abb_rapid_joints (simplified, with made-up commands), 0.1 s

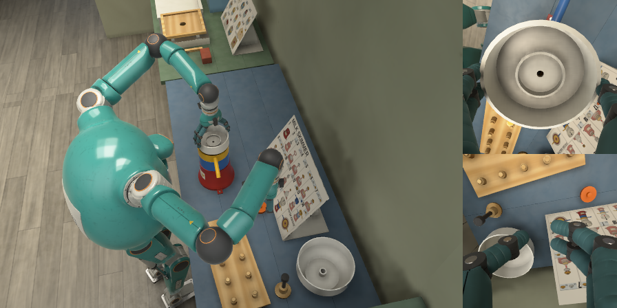R joints 115 108 -99 117 110 -91 -30, 331 -417 322, -1 1 -100, 50 87 0, 24, tips 0 -21 145, 12 20 146, -12 20 146. L joints 113 37 -87 104 -72 79 84, 371 -6 261, -1 3 -100, 100 -5 -1, 122, tips 0 71 146, 12 -68 147, -12 -68 146. Torso joints 486. Base. Camera -130 -961 1470, 33 54 -78, 83 -56 -4
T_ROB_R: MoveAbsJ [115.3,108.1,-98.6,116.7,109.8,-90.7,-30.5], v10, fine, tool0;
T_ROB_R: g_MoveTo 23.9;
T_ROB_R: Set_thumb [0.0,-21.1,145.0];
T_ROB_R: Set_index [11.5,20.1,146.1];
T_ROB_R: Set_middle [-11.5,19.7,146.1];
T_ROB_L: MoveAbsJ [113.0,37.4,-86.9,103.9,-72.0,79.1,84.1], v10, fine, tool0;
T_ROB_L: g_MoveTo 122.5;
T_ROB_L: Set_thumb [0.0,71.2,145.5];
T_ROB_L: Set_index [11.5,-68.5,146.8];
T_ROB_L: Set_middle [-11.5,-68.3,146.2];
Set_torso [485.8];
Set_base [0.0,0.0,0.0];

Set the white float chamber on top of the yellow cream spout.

T_ROB_R: MoveAbsJ [115.3,108.0,-98.6,116.7,109.8,-90.8,-30.4], v10, fine, tool0;
T_ROB_R: g_MoveTo 24.1;
T_ROB_R: Set_thumb [0.0,-21.6,145.1];
T_ROB_R: Set_index [11.5,20.0,146.1];
T_ROB_R: Set_middle [-11.5,20.1,146.0];
T_ROB_L: MoveAbsJ [113.1,37.0,-87.3,103.6,-72.2,79.6,84.1], v30, fine, tool0;
T_ROB_L: g_MoveTo 108.0;
T_ROB_L: Set_thumb [0.0,56.7,149.2];
T_ROB_L: Set_index [11.5,-58.2,149.3];
T_ROB_L: Set_middle [-11.5,-52.4,149.2];
